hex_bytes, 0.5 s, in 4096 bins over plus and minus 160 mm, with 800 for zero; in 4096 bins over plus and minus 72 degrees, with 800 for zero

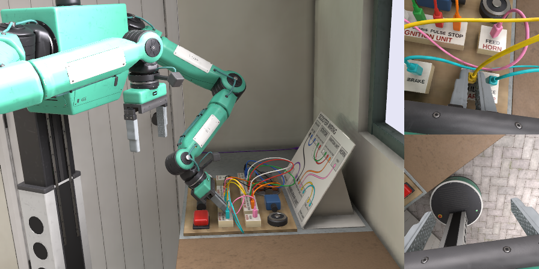R -136 296 1026, 0 100 0, -43 0 -90, 110. L 41 627 1348, 64 77 0, -1 0 -100, 11. Base. Camera 671, -1 27 96, 100 5 0

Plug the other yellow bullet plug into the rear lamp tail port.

8008008008008008000007F37FD8047FE7FD800C40800800800
